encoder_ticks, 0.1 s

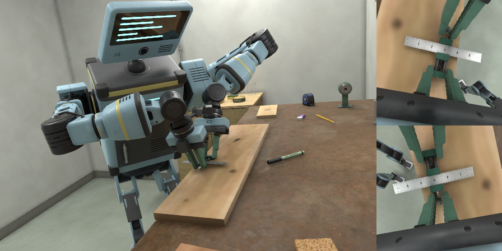R joints 114 13 -82 88 -83 81 -59, 482 54 40, -11 31 -94, 74 66 13, 15. L joints -26 137 49 136 -108 40 51, 425 119 36, 33 -36 -87, -74 -67 0, 25. Torso joints 392. Camera 1264 -264 370, -91 35 -24, 39 91 -14
3344,2194,1111,3050,1103,2970,1382,15,1750,3612,2602,3598,823,2498,2633,25,392

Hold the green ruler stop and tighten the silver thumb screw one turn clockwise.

3325,2254,1115,3153,1030,2875,1403,15,1747,3612,2601,3597,819,2497,2635,1,391
